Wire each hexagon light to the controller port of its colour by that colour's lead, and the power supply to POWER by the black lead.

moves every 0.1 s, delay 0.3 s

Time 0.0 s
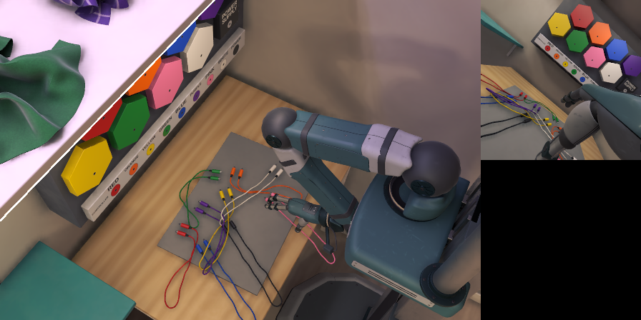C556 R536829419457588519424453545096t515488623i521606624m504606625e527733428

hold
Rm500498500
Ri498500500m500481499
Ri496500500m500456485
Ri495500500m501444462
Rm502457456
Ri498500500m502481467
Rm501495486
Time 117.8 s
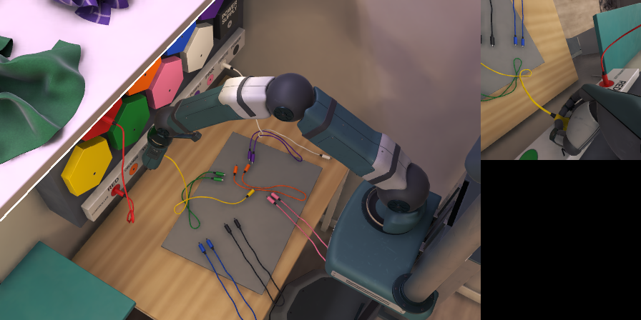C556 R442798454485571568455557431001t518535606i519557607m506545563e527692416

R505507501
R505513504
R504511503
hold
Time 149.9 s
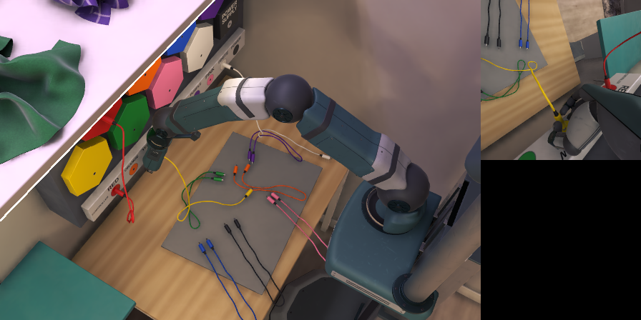C556 R442798453485572568460559429007t518531607i518563608m506544574e527692416

hold
Ri501495500
Rt500498500
Rt501504496i501493496m500500499
Rt502512492i503487492m500500497
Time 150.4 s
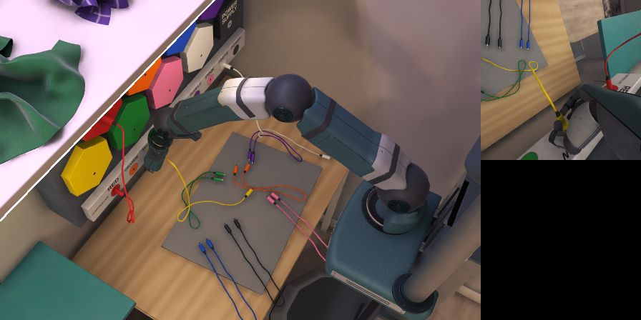C556 R443799453485571568460559430004t518533607i518561608m506544574e527692416

Rt502519488i503483488
Rt502518490i502485490m500500497
Rt502520489i498485490m500500497
R500500499500500500500i501484490m500500497
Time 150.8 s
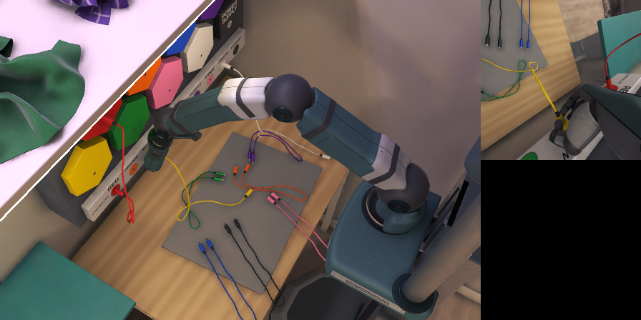C556 R442799454485571568460559430001t518534606i520557607m506544573e527692416

Rt503518489m500500497
Rm500500497
hold
Rm500500497
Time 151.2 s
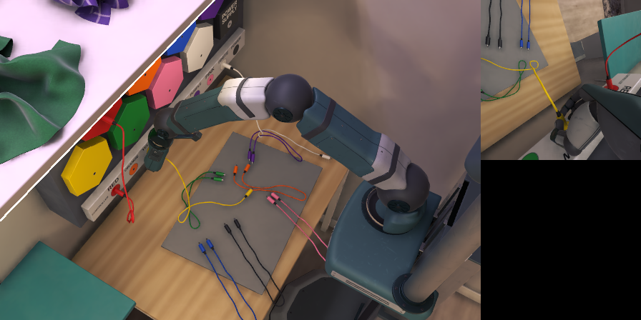C556 R443799454485572568460559430000t517535606i519557607m506544569e527692416

hold
R500499500500499499500
R500499500500498498500m500501498
R499498500500497497500
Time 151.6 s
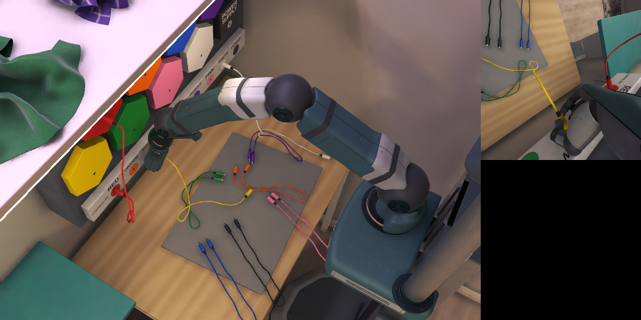C556 R443799454485572568460559430000t518535606i519557607m507544566e527692416

R498498500500497497500
R497498501500497498500
R496499502
R494499503
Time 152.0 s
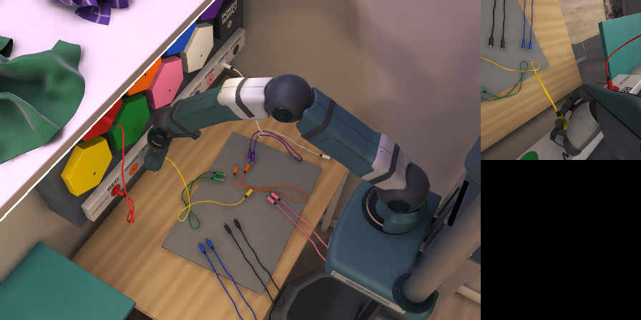C556 R443799454485572568463560429000t518535606i519557607m507544563e527693416

R493499504500500500500
R493499504
hold
hold
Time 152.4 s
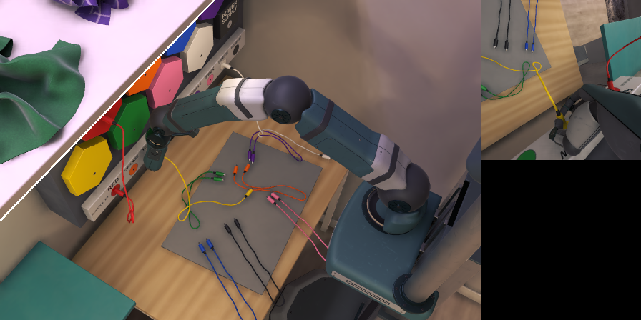C556 R442799454485572568467561428000t519536605i519557607m507545563e526694416

hold
R495498503500498499500
R494497503500497497500
R493498503500497498500t499517491i503483488
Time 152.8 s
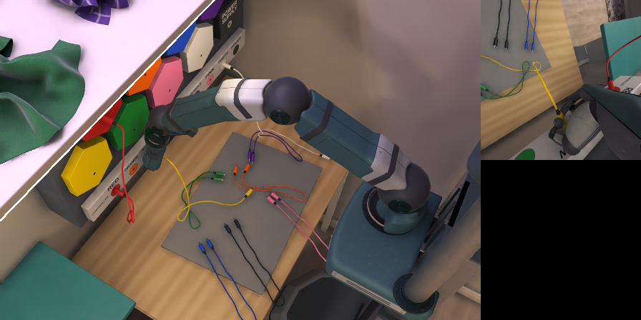C556 R442799454485572568467561428000t520536605i519557607m507545563e525695416

R493499504500498498500
R495498503500499499500
hold
R495499503
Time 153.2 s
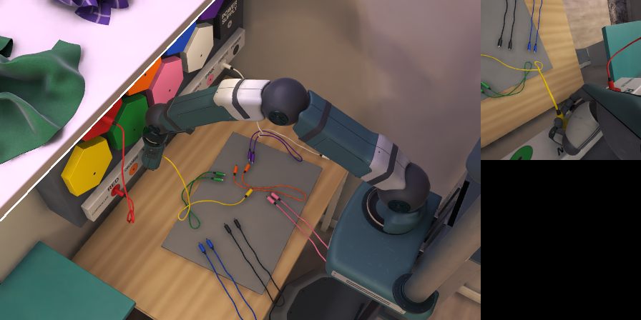C556 R441799454485572567472562427000t520536605i519557607m507545563e525696417

hold
hold
R498499501
R500500500t499513494i502486492
R500500500t500504498i501495497
